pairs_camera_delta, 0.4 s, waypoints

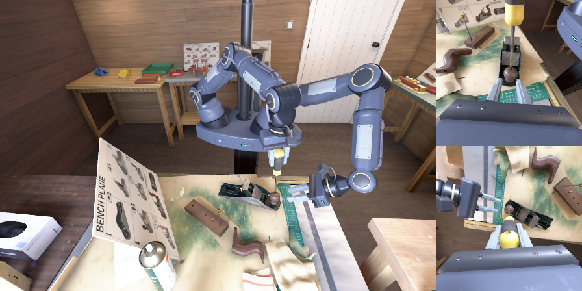R 195 51 658, 12 78 61, -98 18 -4, 32. L 266 179 730, -74 32 59, 34 -57 75, 30. Base. Camera 670, -5 -80 -59

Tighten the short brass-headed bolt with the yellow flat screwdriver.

R: position x=+0 y=-1 z=+2 rotation rx=+1.5 ry=+13.1 rz=+9.7 grip=-31 | L: position x=+0 y=+0 z=+0 | base forward=+0 left=+0 turn_left=+0.1
